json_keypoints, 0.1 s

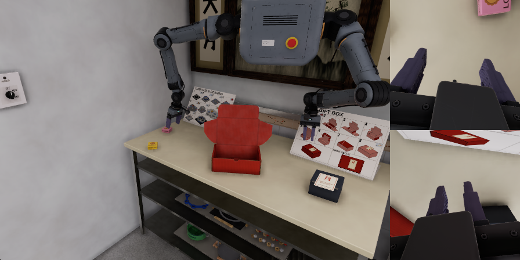R 95 -200 945, -11 -4 -99, -10 -99 5, 27. L 177 620 904, 10 26 -96, 94 -35 0, 83. Base. Camera -1285 -37 1533, 87 30 -39, 32 -95 -2
{"right": {"points": [108.5, -195.5, 1064.2, 97.6, -176.8, 943.8, 92.9, -223.7, 946.2]}, "left": {"points": [165.8, 589.1, 1019.5, 225.6, 602.4, 904.2, 129.2, 638.1, 904.2]}, "base": [0.0, 0.0, 0.000]}

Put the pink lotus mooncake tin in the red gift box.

{"right": {"points": [108.5, -195.7, 1064.0, 97.6, -177.0, 943.6, 92.9, -223.8, 946.0]}, "left": {"points": [211.9, 618.1, 1013.5, 269.4, 639.1, 898.2, 169.2, 661.9, 898.2]}, "base": [0.0, 0.1, 0.000]}
